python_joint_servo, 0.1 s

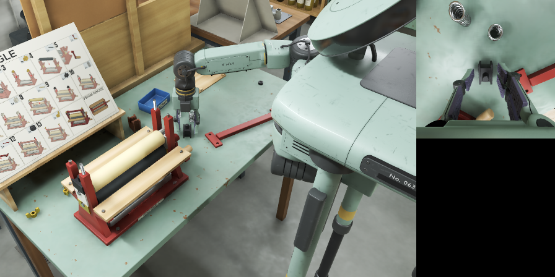R joints 67 101 -94 111 -81 82 92, 682 -91 35, 0 0 -100, -75 -66 0, 46. Torso joints 618. Base. Camera -56 650 928, 48 -56 -67, -76 -65 0
arm.servo_j([1.168, 1.763, -1.638, 1.942, -1.417, 1.437, 1.613])
arm.gripper.move(0.046)
torso.move(0.618)
base.move(0.000, 0.000, 0.000)

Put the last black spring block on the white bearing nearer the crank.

arm.gripper.move(0.008)
